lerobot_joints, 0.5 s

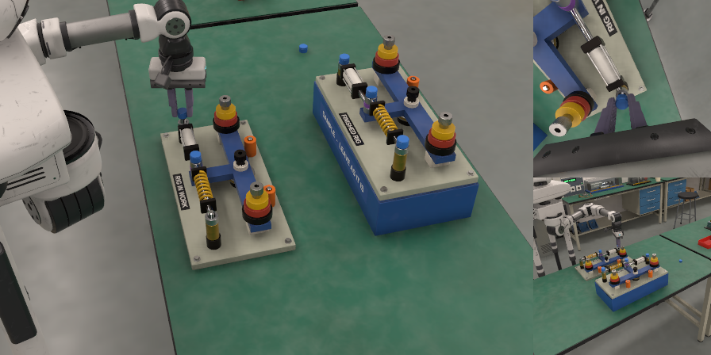R joints -101 95 85 114 83 92 106, 566 307 900, 0 0 -100, -87 49 0, 21. Torso joints 589. Base. Camera 118 -864 1837, 36 65 -67, 87 -49 -1
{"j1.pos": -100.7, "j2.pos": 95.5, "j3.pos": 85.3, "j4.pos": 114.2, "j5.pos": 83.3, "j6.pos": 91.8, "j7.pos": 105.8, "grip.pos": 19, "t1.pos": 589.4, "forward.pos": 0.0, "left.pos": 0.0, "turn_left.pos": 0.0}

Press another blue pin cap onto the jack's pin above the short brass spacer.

{"j1.pos": -100.8, "j2.pos": 94.5, "j3.pos": 86.8, "j4.pos": 114.6, "j5.pos": 84.7, "j6.pos": 90.8, "j7.pos": 105.7, "grip.pos": 0, "t1.pos": 589.4, "forward.pos": 0.2, "left.pos": 0.1, "turn_left.pos": 0.0}
